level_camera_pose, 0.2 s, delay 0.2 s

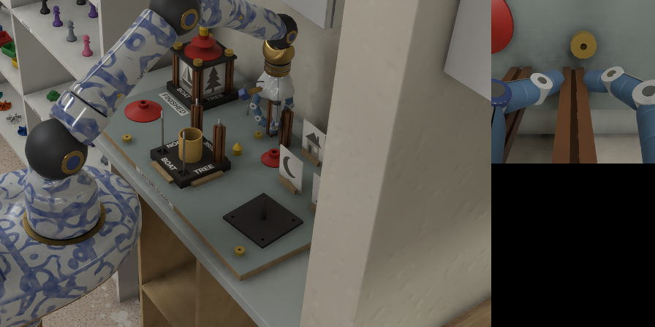R 121 1122 1584, 0 100 0, -9 0 100, 18, tips 0 -17 146, 15 10 146, -14 8 145. Base. Camera 1173, 3 62 79, 100 -5 0
R530781646500600500491500600018t500500500i500500500m500500500 B500500500

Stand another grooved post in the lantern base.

R530774646500600500491500600003t500510495i488491493m512494494
